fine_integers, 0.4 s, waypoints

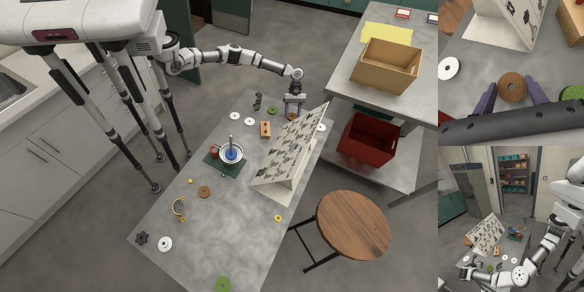R 867 -68 19, -4 -62 -78, -100 6 0, 55. Base. Camera 477 -847 928, -3 54 -84, 100 -2 -5
86707,-6810,1872,17665,-18824,6131,5549,0,0,0

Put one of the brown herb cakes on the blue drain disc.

84550,-8361,8966,17671,-18821,6127,4807,2,-4,0
